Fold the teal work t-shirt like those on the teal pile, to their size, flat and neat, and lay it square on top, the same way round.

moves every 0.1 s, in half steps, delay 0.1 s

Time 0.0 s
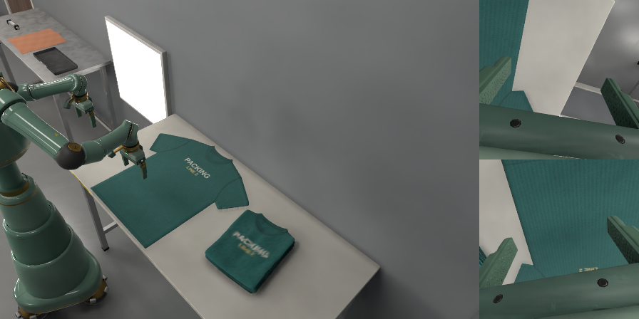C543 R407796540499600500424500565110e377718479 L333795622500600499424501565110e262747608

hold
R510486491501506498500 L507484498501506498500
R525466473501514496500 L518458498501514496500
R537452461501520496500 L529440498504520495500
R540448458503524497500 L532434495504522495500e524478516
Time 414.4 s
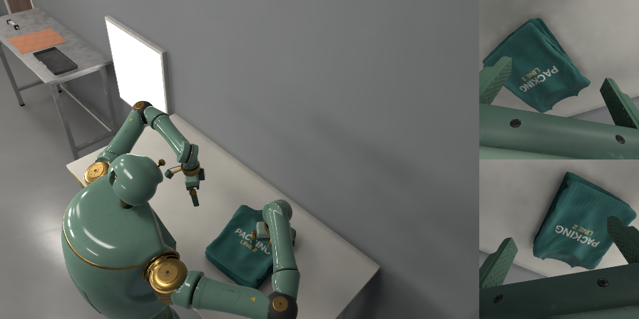C543 R545786442500599510400501497109e543742364 L476786501512599501494500600108e421727554

hold
hold
hold
hold
hold
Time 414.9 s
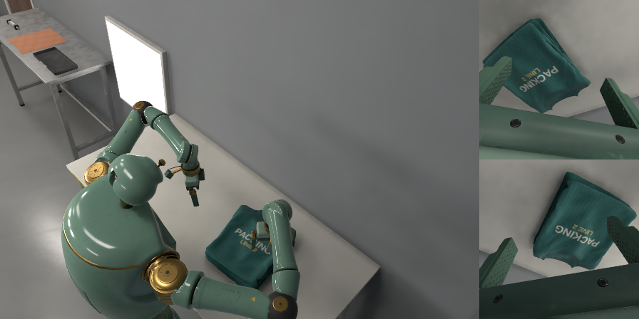C543 R545786442500599510400501497109e543742364 L476786501512599501494500600108e421727554

done
